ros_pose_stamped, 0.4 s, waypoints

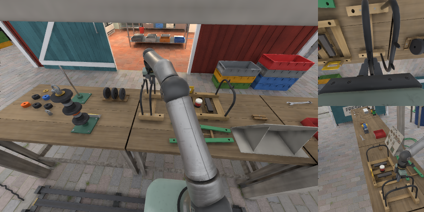R 712 264 1087, 25 0 -97, 0 100 0, 14. Base. Camera 13 157 1555, 70 6 -72, 8 -100 0
pose: {position: {x: 0.7123, y: 0.2637, z: 1.0874}, orientation: {x: 0.001, y: 0.992, z: 0.001, w: 0.128}}
gripper: {position: 0.0139}
base: {forward: 0.0000, left: 0.0000, turn_left: 0.000}

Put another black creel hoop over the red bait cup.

pose: {position: {x: 0.7173, y: 0.2114, z: 1.1361}, orientation: {x: 0.002, y: 0.992, z: 0.001, w: 0.128}}
gripper: {position: 0.0000}
base: {forward: 0.0000, left: -0.0001, turn_left: 0.000}
